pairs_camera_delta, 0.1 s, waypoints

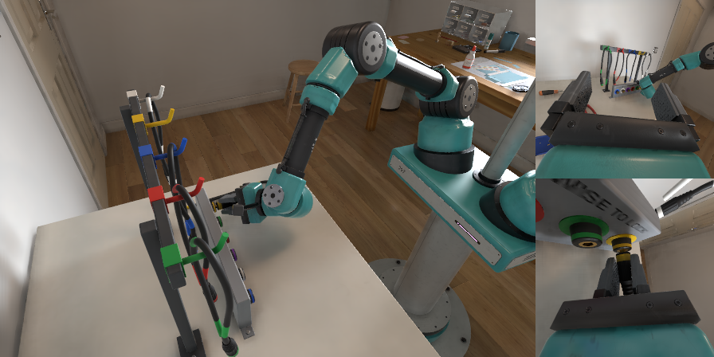R -108 69 848, -89 8 44, -20 -96 -22, 20. L 461 93 396, -95 -31 -7, 16 -64 75, 94. Camera 665, 1 -76 -65

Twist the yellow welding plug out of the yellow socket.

R: position x=+9 y=-2 z=+0 rotation rx=+0.1 ry=+0.6 rz=+0.4 grip=-20 | L: position x=+1 y=-1 z=+0 rotation rx=+0.1 ry=+0.2 rz=-0.2
